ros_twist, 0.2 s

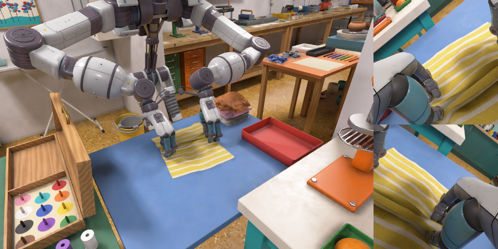R 618 -293 20, 1 0 -100, 100 -7 1, 18, tips 21 41 152, 30 79 154, 6 80 154. L 648 -99 20, 0 0 -100, -98 18 0, 18, tips 21 -40 152, 30 -78 154, 6 -79 154. Base. Camera 1302 -621 585, -73 46 -51, 55 83 -5

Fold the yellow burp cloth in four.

right_twist: {linear: {x: 0.000, y: -0.001, z: 0.002}, angular: {x: 0.00, y: 0.00, z: 0.00}}
right_gripper: {position: 0.031}
right_thumb: {thumb_x: -0.001, thumb_y: -0.016, thumb_z: 0.001}
right_index: {index_x: 0.000, index_y: 0.005, index_z: 0.000}
right_middle: {middle_x: 0.000, middle_y: 0.005, middle_z: 0.002}
left_twist: {linear: {x: 0.000, y: 0.000, z: 0.000}, angular: {x: 0.00, y: 0.00, z: 0.00}}
left_gripper: {position: 0.031}
left_thumb: {thumb_x: 0.000, thumb_y: 0.015, thumb_z: -0.001}
left_index: {index_x: 0.000, index_y: -0.005, index_z: 0.001}
left_middle: {middle_x: 0.000, middle_y: -0.006, middle_z: 0.002}
cmd_vel: {linear: {x: 0.000, y: 0.000}, angular: {z: 0.00}}
